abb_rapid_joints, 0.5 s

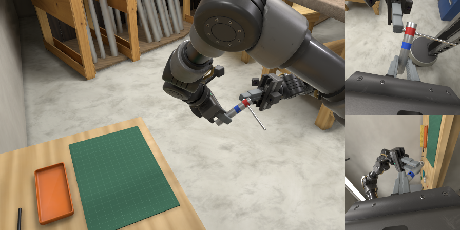R joints 46 -11 -55 79 -34 9 -56, 435 314 172, -12 98 14, 8 15 -99, 0. L joints -31 134 -15 110 10 51 -127, 418 387 135, -5 -69 -72, -99 13 -6, 21. Torso joints 640. Camera -138 801 668, 72 -32 -61, -40 -91 0
T_ROB_R: MoveAbsJ [45.8,-11.2,-55.4,78.7,-34.1,8.6,-55.6], vmax, fine, tool0;
T_ROB_R: g_MoveTo 0.0;
T_ROB_L: MoveAbsJ [-31.5,134.0,-15.3,109.9,9.5,50.7,-127.0], vmax, fine, tool0;
T_ROB_L: g_MoveTo 21.5;
Set_torso [639.6];

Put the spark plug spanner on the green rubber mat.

T_ROB_R: MoveAbsJ [45.4,-11.1,-55.5,79.3,-34.0,8.3,-55.6], vmax, fine, tool0;
T_ROB_L: MoveAbsJ [-31.4,134.0,-15.3,109.9,9.6,50.8,-126.9], vmax, fine, tool0;
T_ROB_L: g_MoveTo 0.0;
